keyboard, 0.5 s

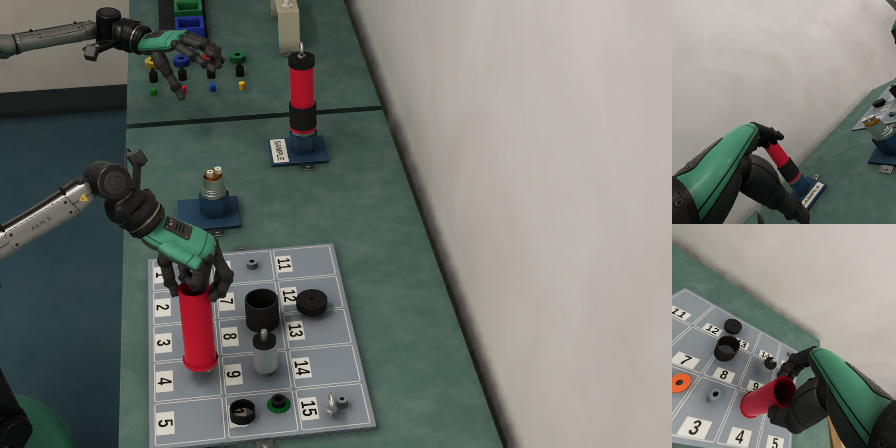R -210 1020 1286, -1 100 0, 100 1 -5, 40, tips 16 18 124, 24 72 125, 6 74 125, -10 41 57, -21 40 52. L -278 1030 1956, 64 70 -32, -63 71 31, 96, tips 15 12 123, 21 -106 124, 4 -106 125, -12 -107 122, -28 -104 102. Base. Camera 1184, 0 58 82, 100 0 0

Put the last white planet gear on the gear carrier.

R> d64 r31 w67 q4 x15 thumb 0 6 -1 index -1 -3 -1 middle 0 -2 -1 ring 0 2 0 little 0 1 -1
